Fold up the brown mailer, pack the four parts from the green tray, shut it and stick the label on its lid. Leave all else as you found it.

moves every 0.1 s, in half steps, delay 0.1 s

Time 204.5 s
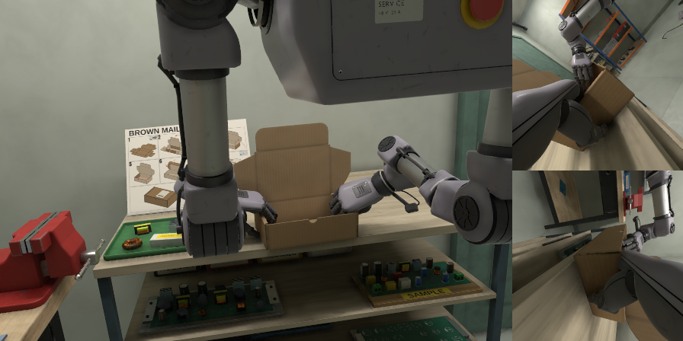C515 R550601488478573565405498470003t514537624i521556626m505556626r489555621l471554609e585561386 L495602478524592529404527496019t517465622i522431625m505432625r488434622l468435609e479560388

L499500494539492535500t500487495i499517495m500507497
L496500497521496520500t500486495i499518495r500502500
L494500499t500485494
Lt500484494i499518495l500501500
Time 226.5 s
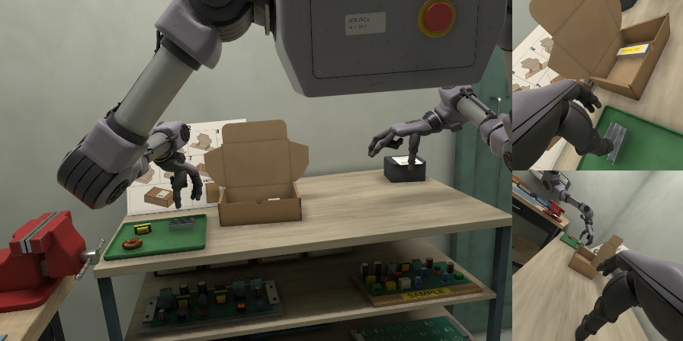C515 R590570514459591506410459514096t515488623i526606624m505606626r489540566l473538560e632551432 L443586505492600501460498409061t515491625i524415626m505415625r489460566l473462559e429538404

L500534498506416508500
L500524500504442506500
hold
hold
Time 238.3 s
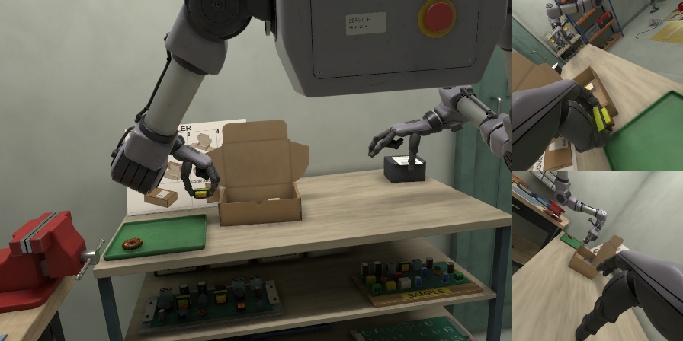C515 R591570514459591506410459514096t515488623i526606624m505606626r489540566l473538560e632551432 L456581509500600500400500498037t515478624i523424625m505429625r488458556l472460551e438542432

L618512532500504498500
L598544522
L572576514i499511498
L540588504
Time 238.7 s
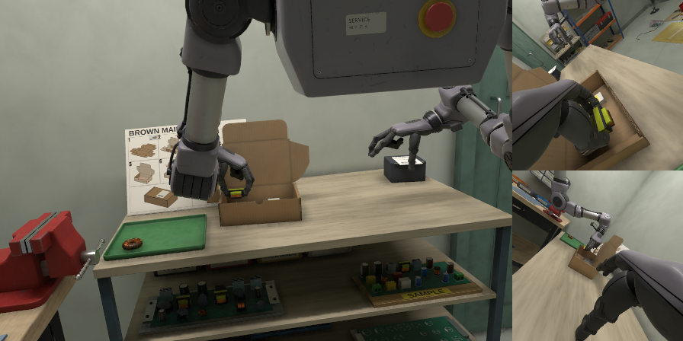C515 R591570514459591506410459514096t515488623i526606624m505606626r489540566l473538560e632551432 L479587515501600500400501500037t515479624i523424625m505429625r488457556l472460551e463551440

L514582502
L498556500t502485497m500504499
L496530500t502489498i499508499m500503499
L500512500t501496500i500503500m500501500
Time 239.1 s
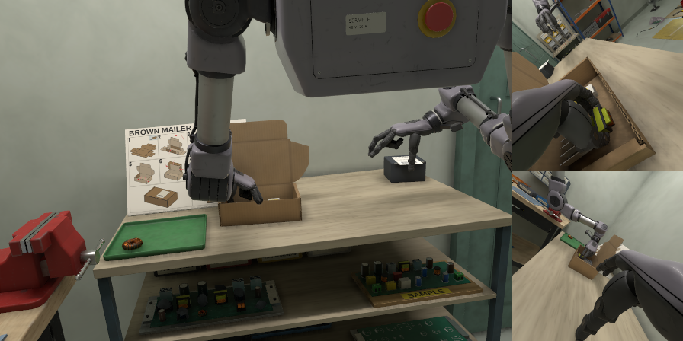C515 R591570514459591506410459514096t515488623i526606624m505606626r489540566l473538560e632551432 L482602516501600500400501500037t515479624i523424625m505429625r488457556l472460551e471554441

Lt500501500i500499500m500499500
hold
Li500499500m500499500
Lt500501500i500499500m500499500
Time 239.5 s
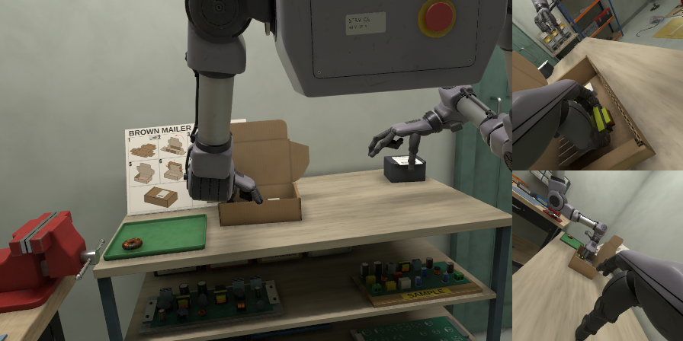C515 R591570514459591506410459514096t515488623i526606624m505606626r489540566l473538560e632551432 L483602516500600500400500500040t515480624i523422626m505428625r488457556l472460551e471554441

Lt500503500i500497500m500496500
Lt500509500i501493500m500491500r500501503l500501503
Lt500512500i501490500m500489500r500501505l501502505
Lt500512500i501490500m500493501r500501505l501502506
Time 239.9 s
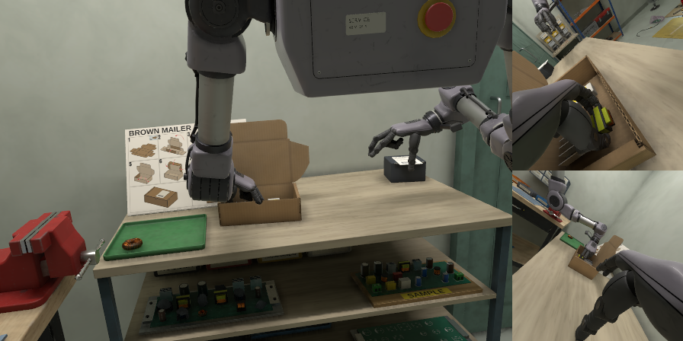C515 R591570514459591506410459514096t515488623i526606624m505606626r489540566l473538560e632551432 L483602516500600500400500500049t515484624i524419625m505422625r488458557l472461552e471554441

Lt500509499i501493499m500497500r500501505l500501505
Lr500501505l500500504
Lt500499500i500502500r500502504
Lt500496501i500505501m500500501
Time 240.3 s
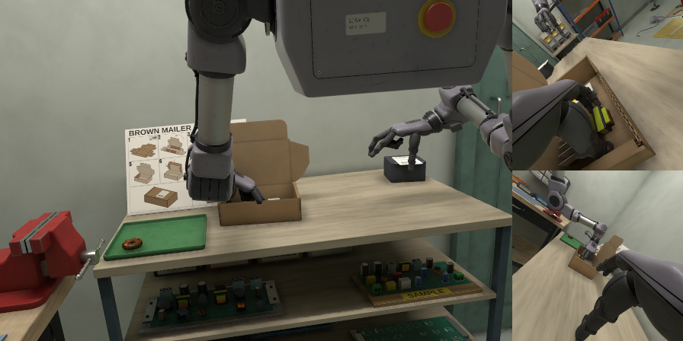C515 R591570514459591506410459514096t515488623i526606624m505606626r489540566l473538560e632551432 L483603516501600500400501500065t515494623i524410625m505417625r489459564l473462558e471554440

Li499506501
Li500502500
Lt501490500i500504500m500505500r500500499l500500499
L500494498t501482498i499507499m500509498r500500497l500500497
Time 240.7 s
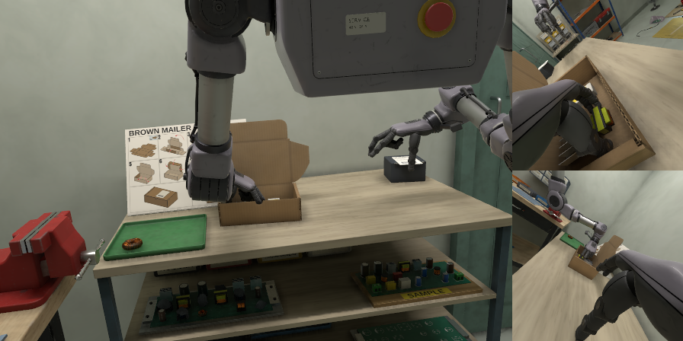C515 R591570514459591506410459514096t515488623i526606624m505606626r489540566l473538560e632551432 L483602516501600500400501500058t515490625i524416625m505417625r489460565l473462559e471554440

L498454498t501481497i499509499m500509498
L490412500500498502500t500489498m500504499
L464396498500492502500t500500501i500501500m500497500l500500501
L436412488500484500500t500511501i500495500m500491501r500500502l500500502
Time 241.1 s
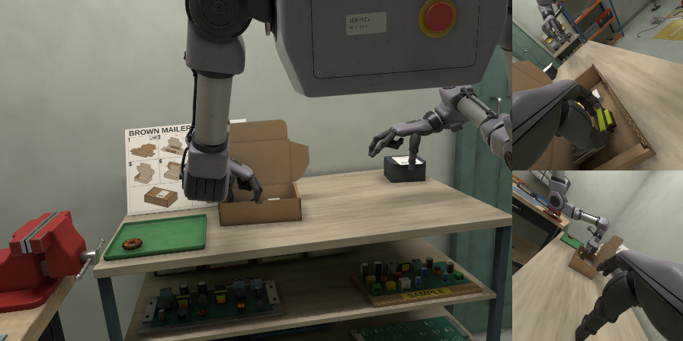C515 R591570514459591506410459514096t515488623i526606624m505606626r489540566l473538560e632551432 L481591515500600501400500499039t515477623i523421625m505425624r489460563l473462556e469553440

L416446468498482498500t500517501i501491500m500487501r500500503l500500503
L408478452498480498500t500516500
L402496434500480500500
L398498422500480500500t500504500
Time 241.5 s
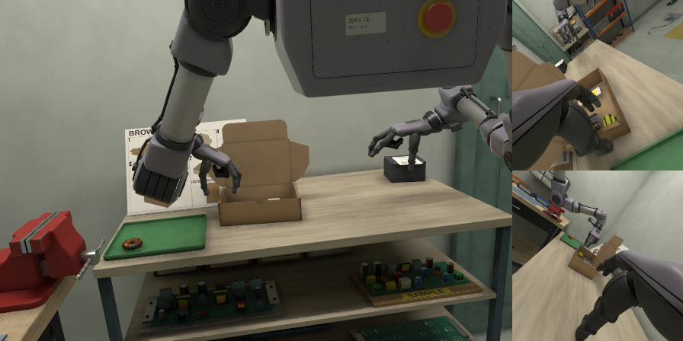C515 R591570514459591506410459514096t515488623i526606624m505606626r489540566l473538560e632551432 L464581508500600500401500486066t515493624i524412625m505412625r489460565l473462559e448548432

L398498424498478498500
L398502432496470496500
L398510442492460494500
L398518446490452492500
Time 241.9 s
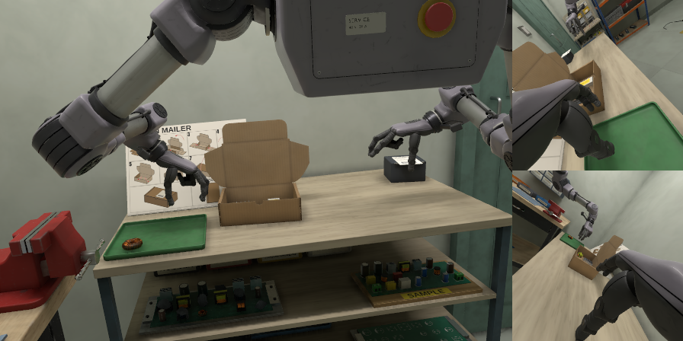C515 R590570514459591506410459514096t515488623i526606624m505606626r489540566l473538560e632551432 L443581493501600498406500467069t515495624i524412625m505411625r489460566l473462559e418526411

L396524452490448492500
L394532456488448492500
L394540460488448492500
L400542462490450492500
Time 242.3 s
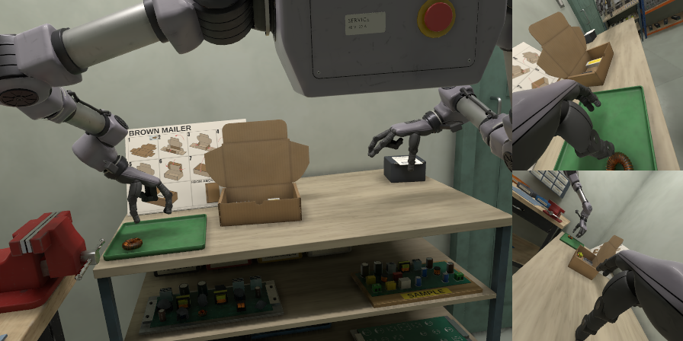C515 R590570514459591506410459514096t515488623i526606624m505606626r489540566l473538560e632551432 L421587482509599491424501435069t515495624i524412625m505411625r489460566l473462559e403495407

L438526476494470496500
L476510490
L500502500498498500500
hold
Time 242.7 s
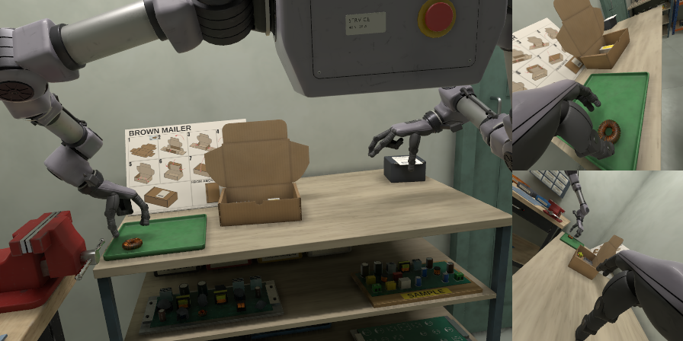C515 R591570514459591506410459514096t515488623i526606624m505606626r489540566l473538560e632551432 L410592478514598489438500422069t515495624i524412625m505411625r489460566l473462559e403492407

hold
hold
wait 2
L502498502
hold
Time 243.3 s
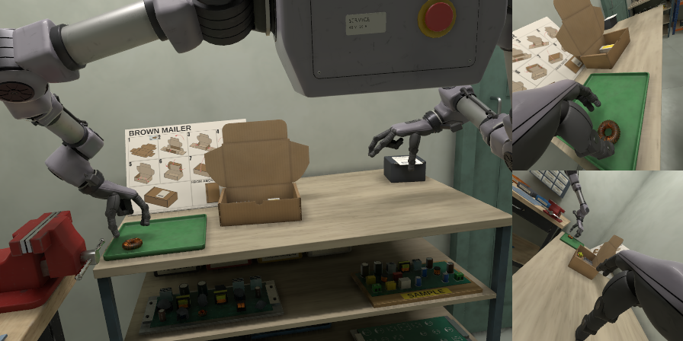C515 R591570514459591506410459514096t515488623i526606624m505606626r489540566l473538560e632551432 L410592478514598489438500422069t515495624i524412625m505411625r489460566l473462559e403492407

hold
hold
L498532500
L498558500
L506558498
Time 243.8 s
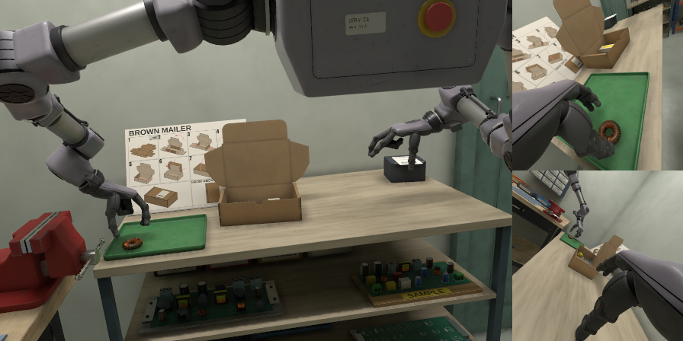C515 R590570514459591506410459514096t515488623i526606624m505606626r489540566l473538560e632551432 L410593478513598489438500422069t515495624i524412625m505411625r489460566l473462559e404497405

L502534500
L496514502
L498506500
hold
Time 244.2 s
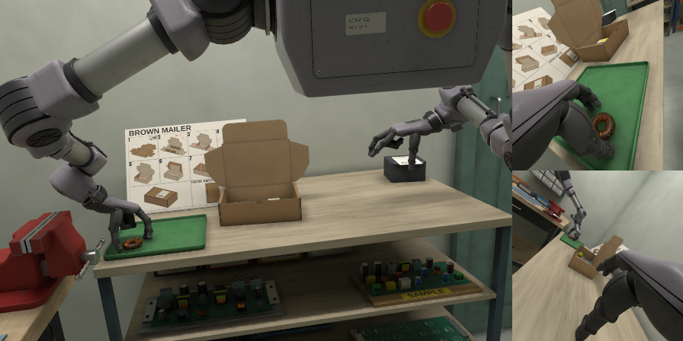C515 R591570514459591506410459514096t515488623i526606624m505606626r489540566l473538560e632551432 L411602478514598489438500422069t515495624i524412625m505411625r489460566l473462559e409511402

Lt500498500i500503501m500502501
Lt500494500i499507500m500505501
Lt500491500i499510500m500509501
Lt500489500i499511500m500512500
Lt500501500i500505500m500512500
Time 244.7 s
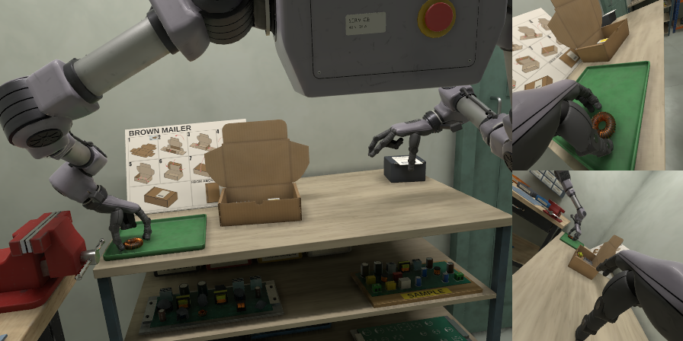C515 R591570514459591506410459514096t515488623i526606624m505606626r489540566l473538560e632551432 L411602479514598490438501422057t515489624i524420625m505415625r489460566l473462559e409511402

Li500505500m500505500
Lt500506500i500504500m500504500
Lt500497500i500501500m500501500
Lt501487499i500503499m500504499r500499499l500500499
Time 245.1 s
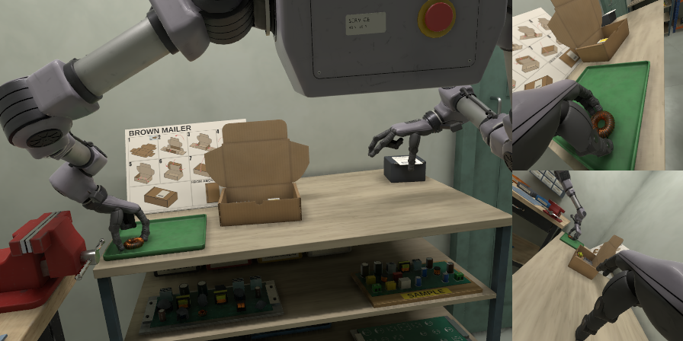C515 R591570514459591506410459514096t515488623i526606624m505606626r489540566l473538560e632551432 L411602479514598489438500422052t515491624i523426625m505423625r489460566l473462559e409511402

Lt501479498i500507499m500508499r500500497l500500497
Lt501479496i499509498m500509498
Lt501481497i499513498m500509499r500500497
Lt501481497m500510498r500500497l500500498
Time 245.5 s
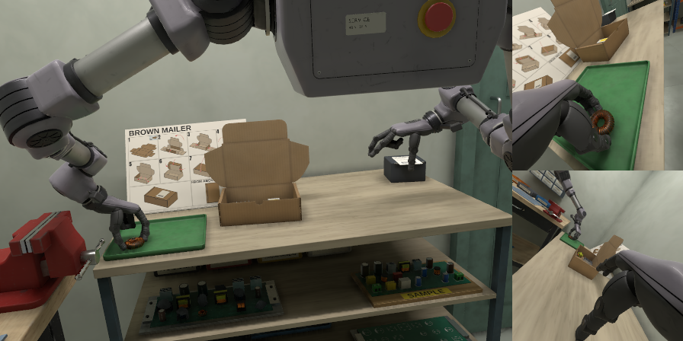C515 R591570514459591506410459514096t515488623i526606624m505606626r489540566l473538560e632551432 L411602478514598489438500422043t515483624i523425625m505426624r489460563l473462557e409511402

Ll500500498
Lt502481497r500500497l500500498
Ll500499498
Lt502480496m500508498r500499497l500499498
L500494498
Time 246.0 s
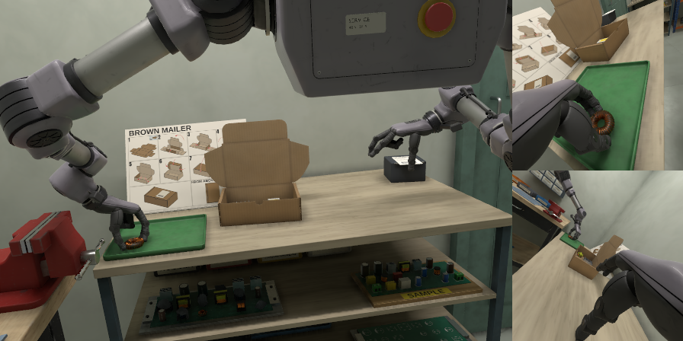C515 R591570514459591506410459514096t515488623i526606624m505606626r489540566l473538560e632551432 L411602478514598489438500422043t515484624i523426625m505427624r489460559l473461554e409511402

L500464498498500500500r500499498l500499498
L502432502496498500500
L522424514494494500500
L552440526492490498500r500499499l500499499
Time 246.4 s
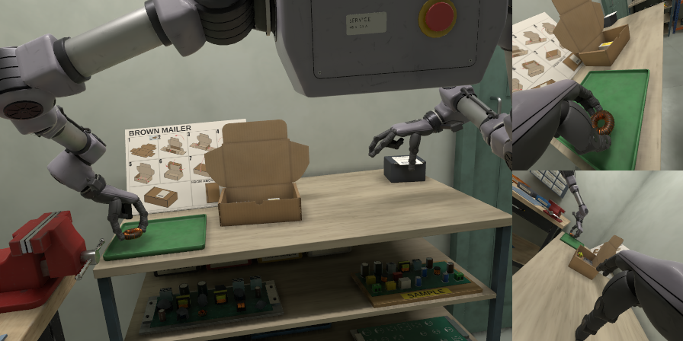C515 R590570514459591506410459514096t515488623i526606624m505606626r489540567l473538560e632551432 L412591479513598487440498420043t515484624i523426625m505427624r488459557l472460552e403492407

L586456534490486498500
L606464542490486498500
L616470548496488500500
L616478554504486500500
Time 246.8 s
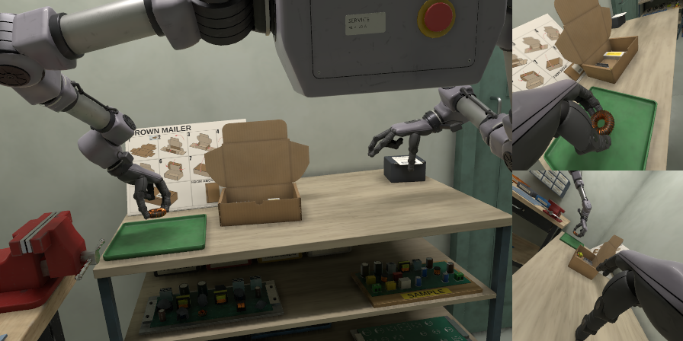C515 R590570514459591506410459514096t515488623i526606624m505606626r489540566l473538560e632551432 L429584486515597482446493416043t515484624i523426625m505427624r488458556l472460551e402486410

L616484558508484502500
L608492562510486502500
L604498566510486502500
L606502572510486502500
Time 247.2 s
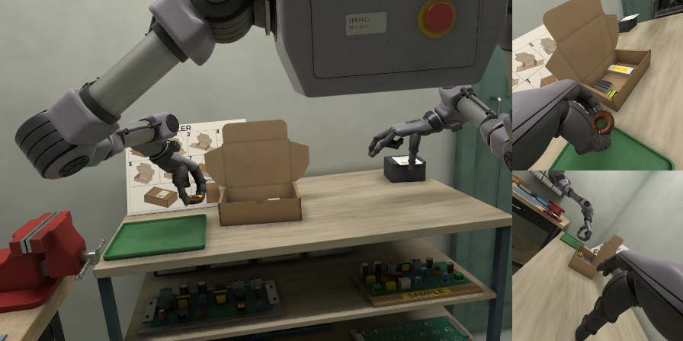C515 R591570514459591506410459514096t515488623i526606624m505606626r489540566l473538560e632551432 L452581498516598489454497411043t515484624i523426625m505427624r488458556l472460551e416524402

L610504576506486502500
L610504576502488500500
L606506570500488500500
L600508556500488502500
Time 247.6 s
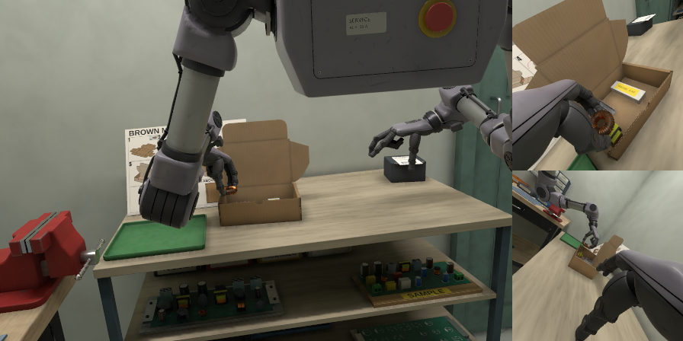C515 R591570514460591506410459514096t515488623i526606624m505606626r489540566l473538560e632551432 L475581514517598493463500407043t515484624i523426625m505427624r488458556l472460551e455555415

L592522538500490502500t503480496r500499500
L574558520
L552588510
L524588502
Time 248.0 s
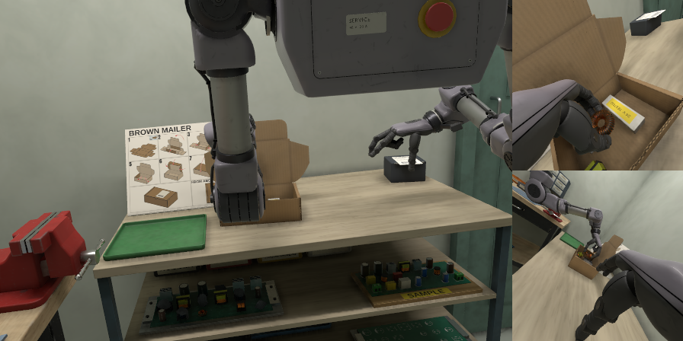C515 R591570514459591506410459514096t515488623i526606624m505606626r489540566l473538560e632551432 L493589521517598494468499405043t516484624i523426625m505427624r488457556l472460551e486560425

L506572500
L498544498
L498526498t501488499i499507499m500505499
L500510498t500498500i500501500m500501500
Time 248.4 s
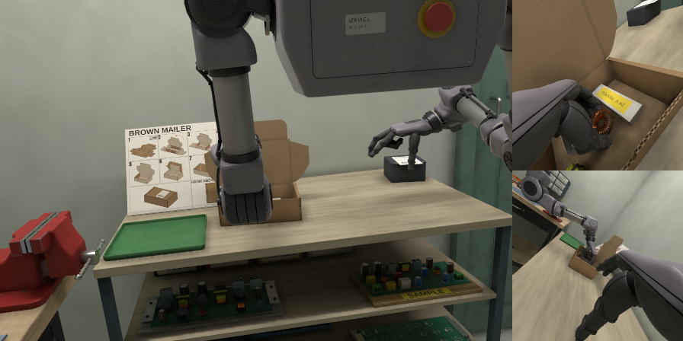C515 R591570514459591506410459514096t515488623i526606624m505606626r489540566l473538560e632551432 L494602521516599494468500405042t516484624i523426625m505428624r488457556l472460551e490560423

Lt500501500i500499500m500499500
Lm500498501
Lt500501500i500499500m500497501
Li500499500
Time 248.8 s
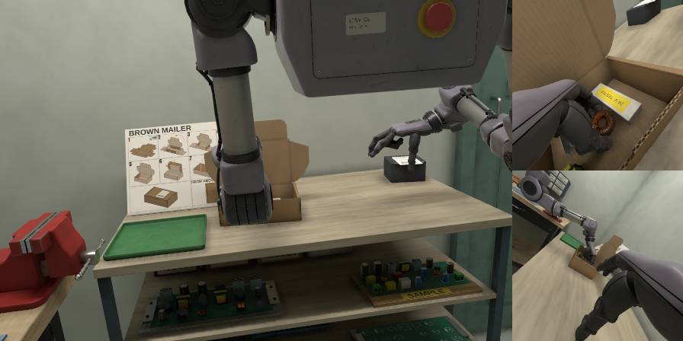C515 R591570514459591506410459514096t515488623i526606624m505606626r489540566l473538560e632551432 L494602521516599495468500405046t516486624i523424626m505427624r488457556l472460551e490560422

Lt500504500i500496500m500494501
Lt500506500i501492500m500488501r500502504l500502503
Lt499505500m500485501r500501505l500501504
Lt499502500m500485501r500501505l500501504
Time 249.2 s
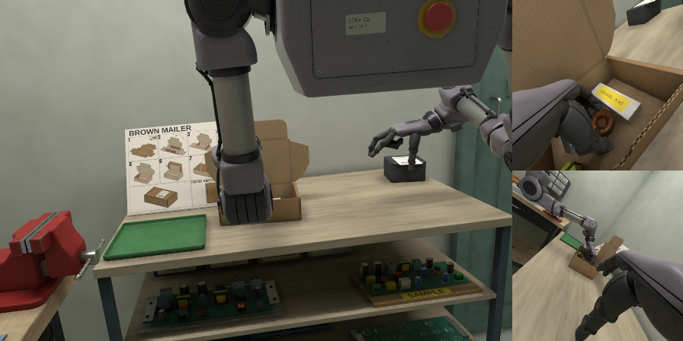C515 R591570514459591506410459514096t515488623i526606624m505606626r489540566l473538560e632551432 L494602521516599495468500405055t516491624i524419626m505422624r488458558l472461552e490560422

Li500498500m500488501r500501505l500501505
Lt500499500m500491501r500501505
Lr500501504l500501504
Lm500496501
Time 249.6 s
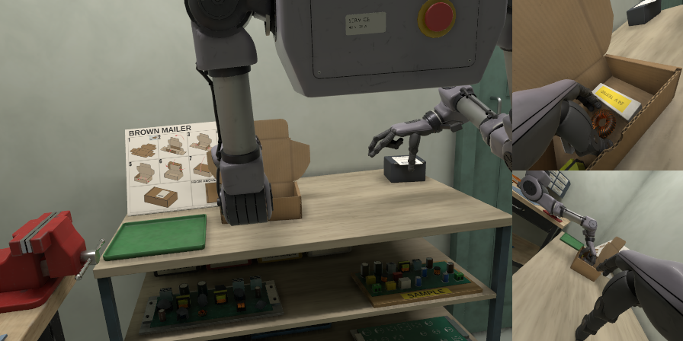C515 R591570514459591506410459514096t515488623i526606624m505606626r489540566l473538560e632551432 L494602521516599495468500405063t515491624i524416626m505411625r489459564l473462558e490560422

Lm500499501
hold
Lm500502502
L500502500m500503501
L500466504m500503501
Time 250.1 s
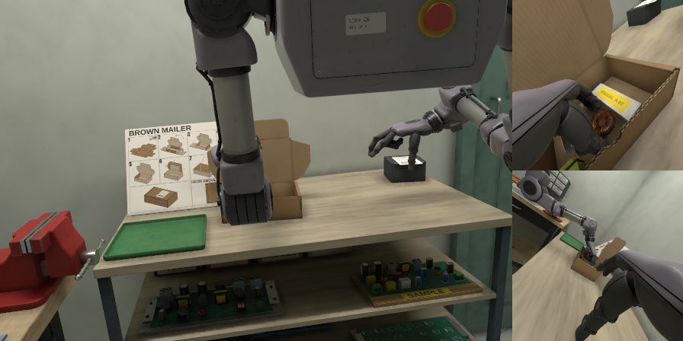C515 R591570514459591506410459514096t515488623i526606624m505606626r489540566l473538560e632551432 L494602522516599495468501405063t515491624i524416626m505411626r489460566l473462560e490560422

L496422508500504500500t500501500i500499500
L480398510504524500500m500502500
L460406502506548502500
L448434494508564502500m500501499
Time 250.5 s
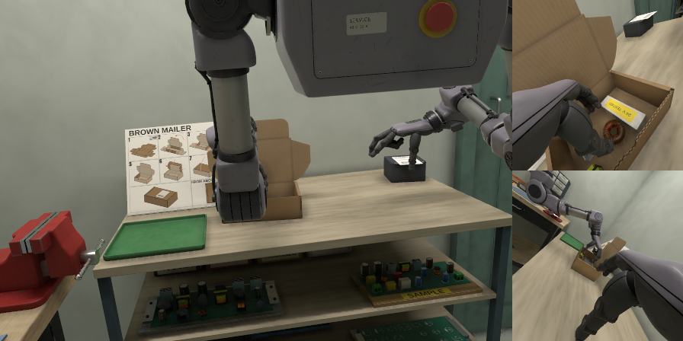C515 R591570514459591506410459514096t515488623i526606624m505606626r489540566l473538560e632551432 L492587523515599495458502409062t515491624i524415626m505413626r489460566l473462560e487560426

L452464492510570502500
L458484492510570502500
L458490490510572502500
L450494488510572502500
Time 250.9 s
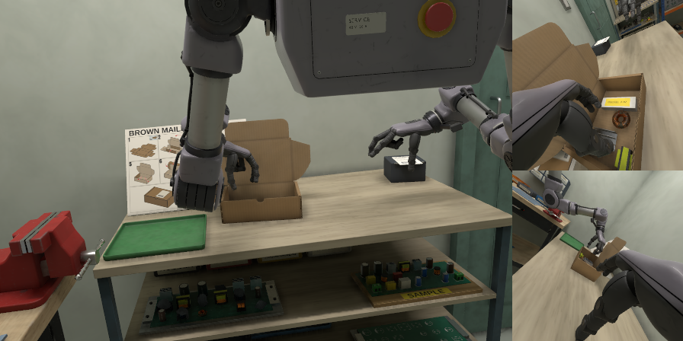C515 R591570514459591506410459514096t515488623i526606624m505606626r489540566l473538560e632551432 L483580521510599496420506440062t515492624i524415626m505414625r489460566l473462560e466555433

L444498486510570502500
L434504482510570502500
L426512480508568502500
L442510484506548502500
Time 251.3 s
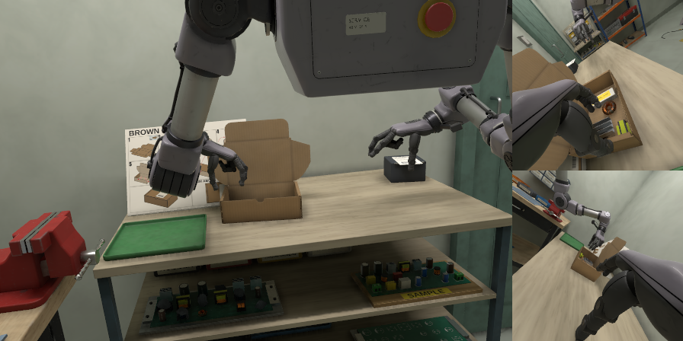C515 R591570514459591506410459514096t515488623i526606624m505606626r489540566l473538560e632551432 L470580518507600499401507487062t515492624i524415626m505414625r489460566l473462560e453548439

L474504494502520500500
hold
hold
L548500494492498494500
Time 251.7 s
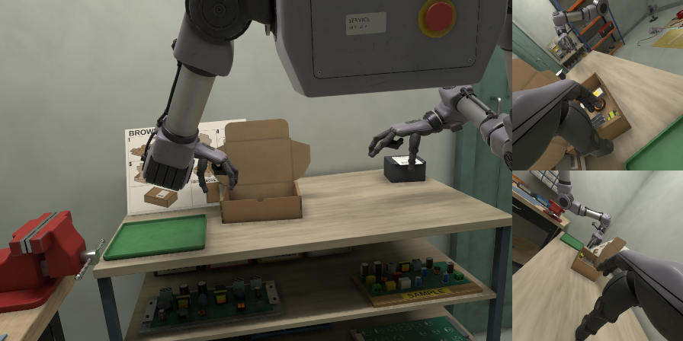C515 R591570514459591506410459514096t515488623i526606624m505606626r489540566l473538560e632551432 L465581517507600500400507502062t515492624i524415626m505414625r489460566l473462560e450545442

L594500490486498488500
L606512490486498486500
L584526496488496488500
L546548498
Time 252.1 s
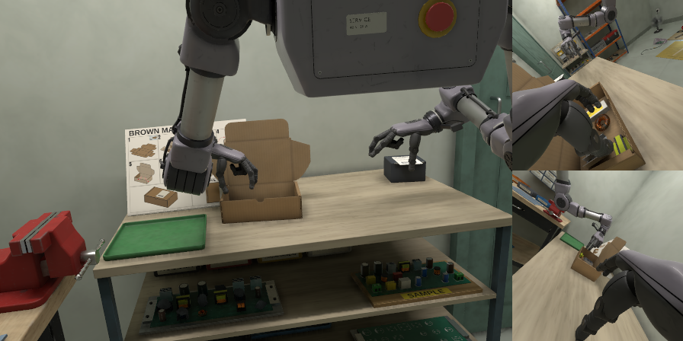C515 R591570514460591506410459514096t515488623i526606624m505606626r489540566l473538560e632551432 L482582515515599492401515500062t515492624i524415626m505414625r489460566l473462560e459549443

L520562500
L506560498
L500544500500500500500
L498524500
